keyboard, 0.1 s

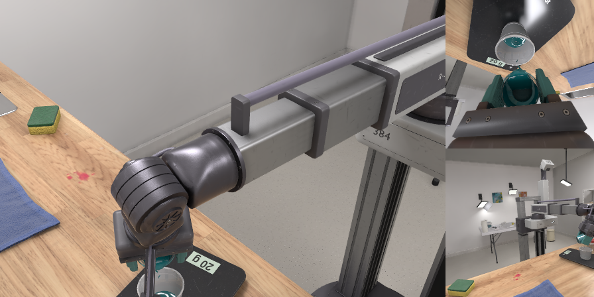R -96 494 450, -9 92 39, -97 0 -23, 56. Camera 621, 0 57 82, 100 0 0

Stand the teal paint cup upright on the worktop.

> x1
